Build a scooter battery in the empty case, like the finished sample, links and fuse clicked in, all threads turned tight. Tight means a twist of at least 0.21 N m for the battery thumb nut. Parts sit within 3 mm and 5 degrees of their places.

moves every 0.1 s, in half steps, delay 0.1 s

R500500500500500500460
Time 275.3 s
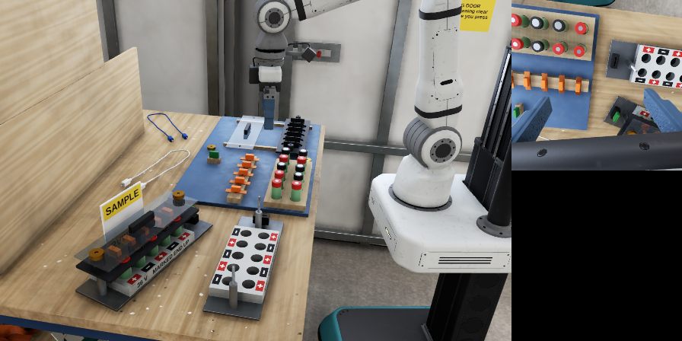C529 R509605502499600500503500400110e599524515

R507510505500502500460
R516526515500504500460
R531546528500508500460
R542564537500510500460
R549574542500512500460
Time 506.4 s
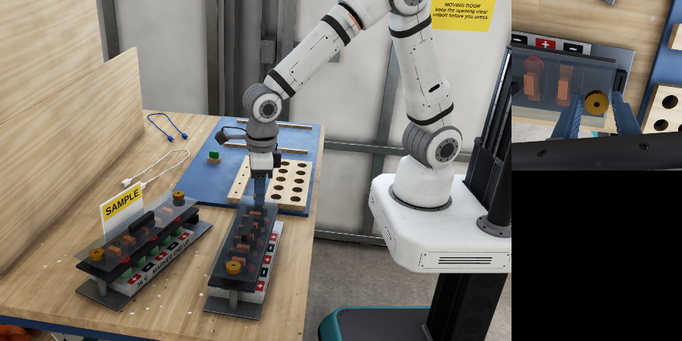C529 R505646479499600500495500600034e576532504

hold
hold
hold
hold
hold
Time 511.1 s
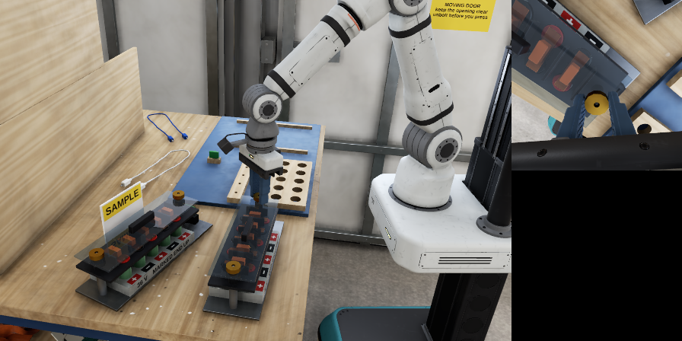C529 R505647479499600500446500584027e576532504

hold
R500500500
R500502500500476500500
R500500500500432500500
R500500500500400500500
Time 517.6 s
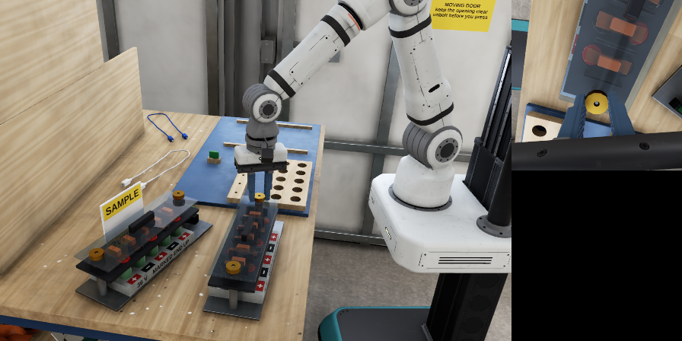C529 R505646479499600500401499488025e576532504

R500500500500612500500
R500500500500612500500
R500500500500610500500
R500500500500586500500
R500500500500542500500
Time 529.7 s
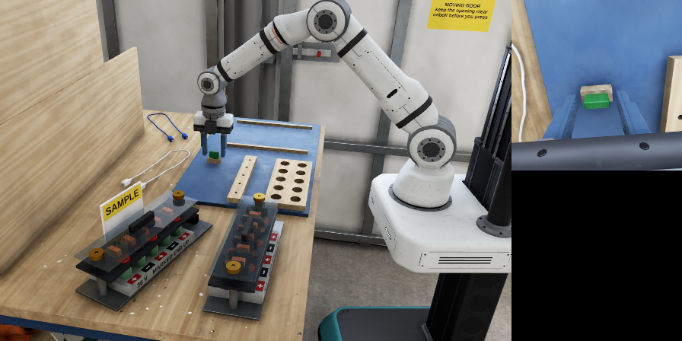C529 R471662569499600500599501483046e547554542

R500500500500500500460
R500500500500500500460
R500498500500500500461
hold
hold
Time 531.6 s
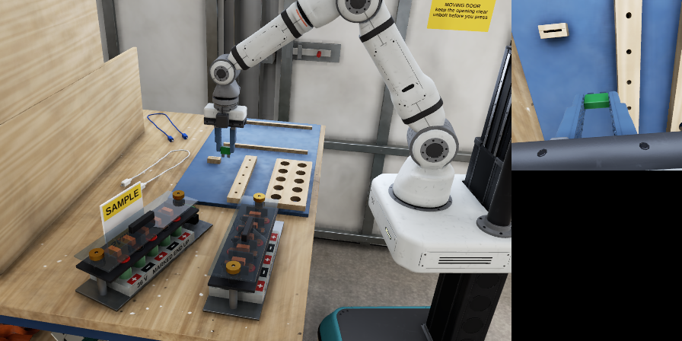C529 R483648543499600500598501482028e561540528

R545500404
R546500403499502499500
R545500404
R543502403
R543502403
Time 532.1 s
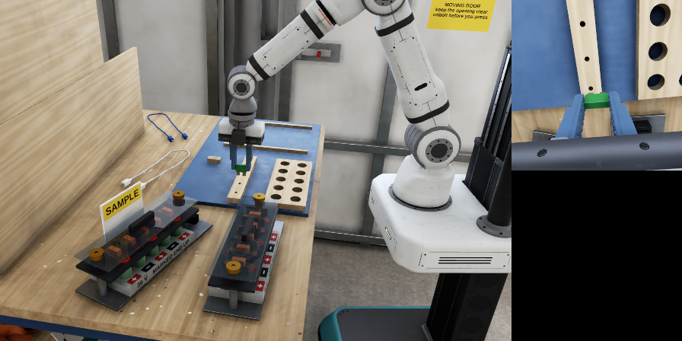C529 R494648517499600500598501481028e570534517

R543502405
R542508412
R535516424
R522522447
R512524472
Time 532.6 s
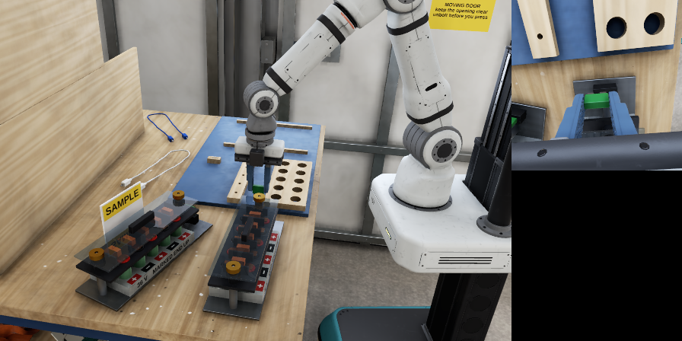C529 R505650492499600500598501481028e576532508

R505516490499502501500
hold
R500498500500500500500
hold
hold
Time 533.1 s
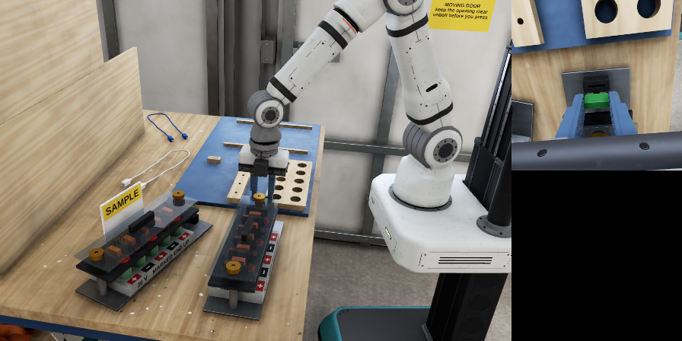C529 R507653489499600500598501480028e575532506

hold
hold
R500514500
R500526500
R500528500
R501520501
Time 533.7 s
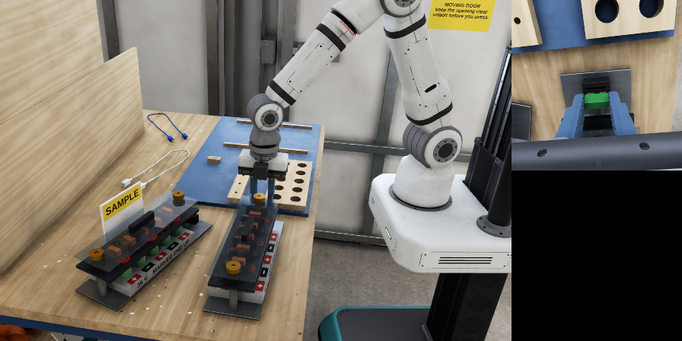C529 R507656489499600500598501480028e573533506

R501516501
R500514500
hold
hold
hold
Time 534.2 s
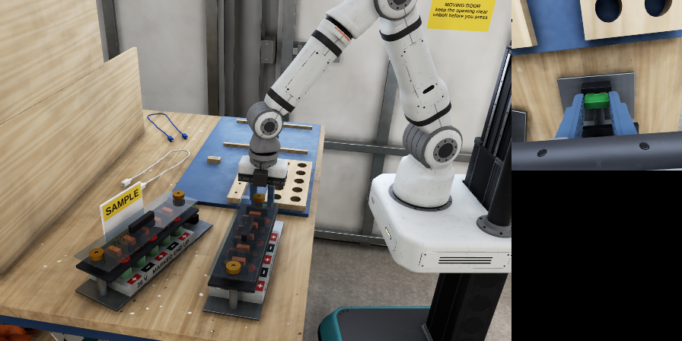C529 R507660489499600500598501480028e570534505

R500512500
R500520500
R500522500
R500524500
R500520500
R500520500
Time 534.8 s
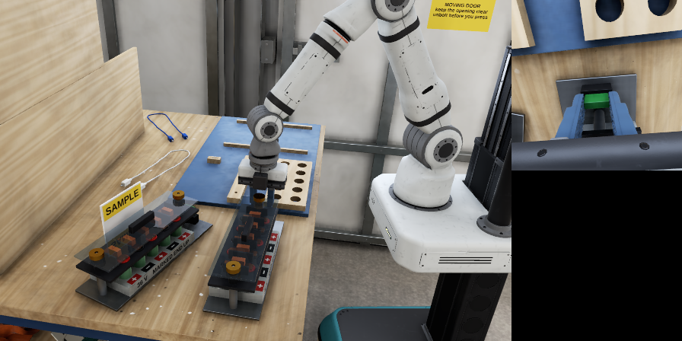C529 R507662489499600500598501481028e569535505

hold
hold
R500512500
R500506500
R500500500
R500494500
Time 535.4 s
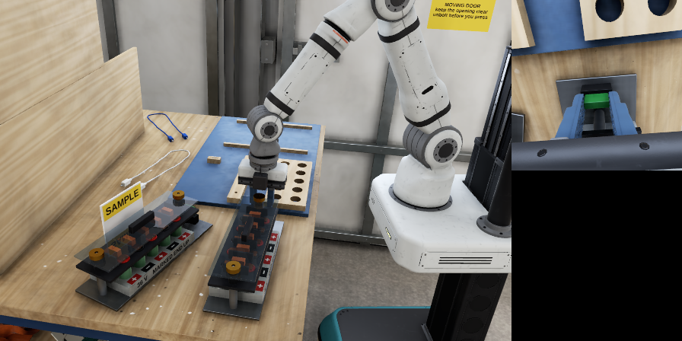C529 R507662489499600500598501481028e569535505

hold
hold
R500496500
R500498500500500500510
hold
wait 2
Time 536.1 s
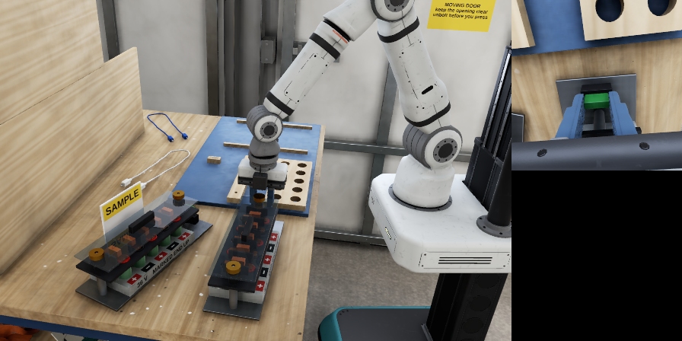C529 R507662489499600500598501481031e569535505

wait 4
R503502500
hold
R500502500
hold
hold
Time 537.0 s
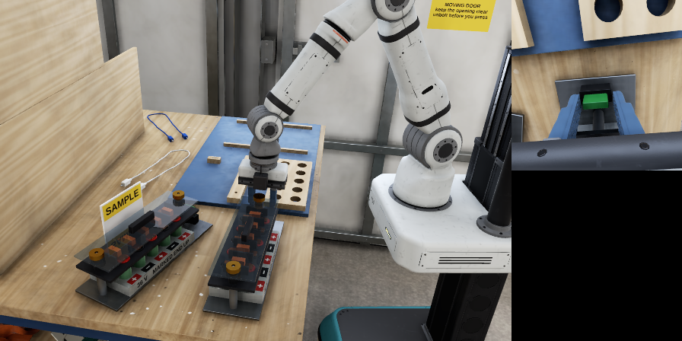C529 R507662489499600500598501481038e569535505

R500476500
R500448500
R501418501
R503402500
R504392502
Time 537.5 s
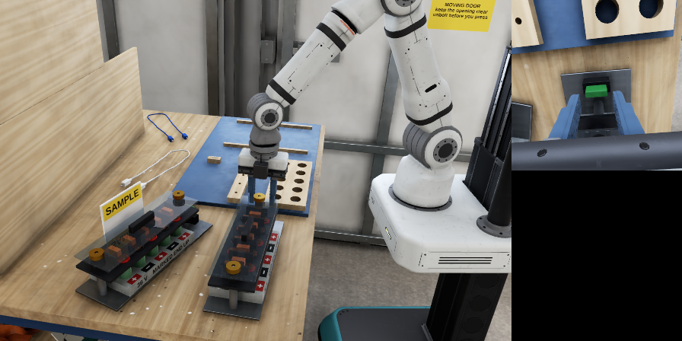C529 R507652489499600500598501481038e576532507

R510396502500500500522
R529412508
R548432513
R548456513
R535476508
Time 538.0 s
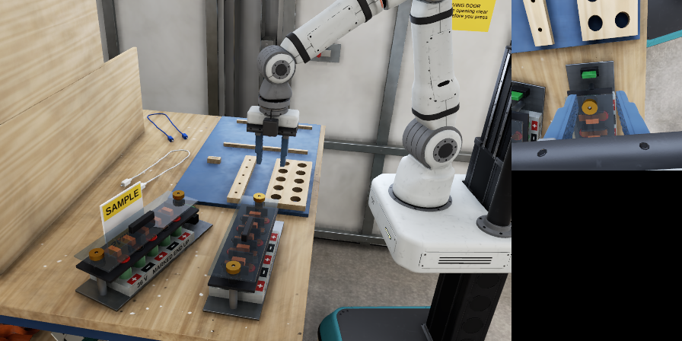C529 R513627490499600500598501481049e594526512

R518492505
R507498502
hold
hold
hold
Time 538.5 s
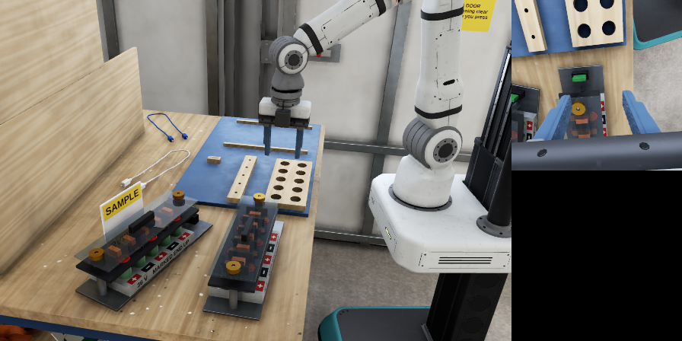C529 R518624492499600500598501481060e600524513

hold
hold
hold
hold
hold
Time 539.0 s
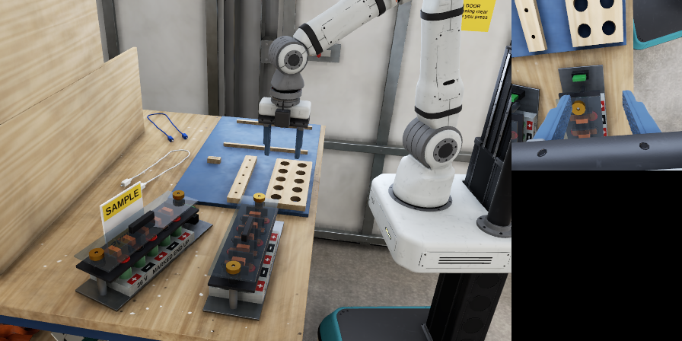C529 R518624491499600500598501481060e600524513

done
